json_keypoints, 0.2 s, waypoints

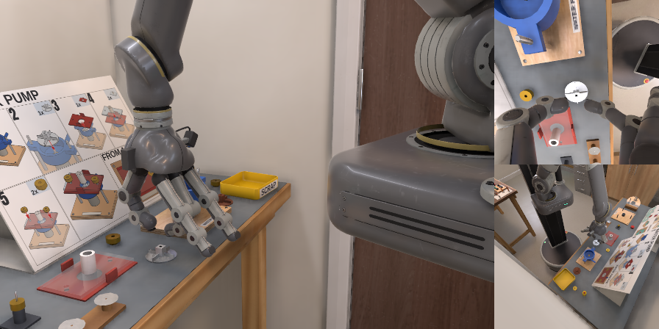R 477 171 867, 0 0 -100, -98 -19 0, 24, tips 0 -25 158, 30 125 157, 0 23 160, -30 123 159. Base. Camera -166 600 1192, 69 -67 -27, -70 -71 -1
{"arm": {"points": [477.1, 171.0, 986.5, 499.2, 175.0, 866.6, 455.6, 166.5, 866.5], "thumb": [0.0, -25.1, 157.8], "index": [30.3, 124.9, 156.8], "middle": [0.0, 22.6, 160.3], "ring": [-30.3, 122.7, 158.9]}, "base": [0.0, 0.0, 0.000]}

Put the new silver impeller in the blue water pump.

{"arm": {"points": [477.9, 170.6, 984.4, 498.8, 175.8, 864.3, 456.0, 166.1, 864.5], "thumb": [0.0, -25.0, 157.8], "index": [30.3, 126.0, 156.3], "middle": [0.0, 22.2, 160.2], "ring": [-30.3, 125.1, 156.9]}}
